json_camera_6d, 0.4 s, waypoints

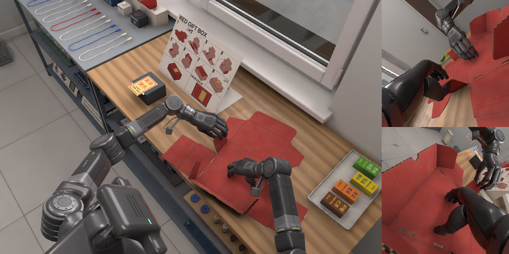R 192 208 1240, 3 58 81, -80 -47 37, 84, tips 15 -4 124, 21 96 125, 4 95 125, -13 96 122, -28 96 107. L 105 39 1310, 53 55 64, -75 -4 66, 17, tips 17 -39 119, 21 -67 124, 4 -75 124, -12 -78 122, -28 -80 109. Base. Camera 1115, -1 -63 -78
{"right": {"position": [0.192, 0.208, 1.240], "rotation": [-0.601, 0.662, -0.449, -0.799, -0.473, 0.372], "gripper": 0.084, "thumb": [0.015, -0.004, 0.124], "index": [0.021, 0.096, 0.125], "middle": [0.004, 0.095, 0.125], "ring": [-0.013, 0.096, 0.122], "little": [-0.028, 0.096, 0.107]}, "left": {"position": [0.105, 0.039, 1.310], "rotation": [-0.389, 0.834, -0.390, -0.751, -0.042, 0.659], "gripper": 0.017, "thumb": [0.017, -0.039, 0.119], "index": [0.021, -0.067, 0.124], "middle": [0.004, -0.075, 0.124], "ring": [-0.012, -0.078, 0.122], "little": [-0.028, -0.080, 0.109]}, "base": [0.000, 0.000, 0.000]}

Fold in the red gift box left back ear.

{"right": {"position": [0.194, 0.219, 1.249], "rotation": [-0.601, 0.658, -0.454, -0.799, -0.467, 0.380], "gripper": 0.081, "thumb": [0.015, -0.002, 0.124], "index": [0.021, 0.094, 0.126], "middle": [0.004, 0.095, 0.126], "ring": [-0.012, 0.096, 0.122], "little": [-0.028, 0.097, 0.106]}, "left": {"position": [0.142, 0.057, 1.286], "rotation": [-0.468, 0.796, -0.384, -0.759, -0.139, 0.636], "gripper": 0.046, "thumb": [0.014, -0.010, 0.125], "index": [0.021, -0.072, 0.126], "middle": [0.004, -0.072, 0.125], "ring": [-0.012, -0.073, 0.122], "little": [-0.028, -0.075, 0.109]}, "base": [0.000, 0.000, 0.000]}
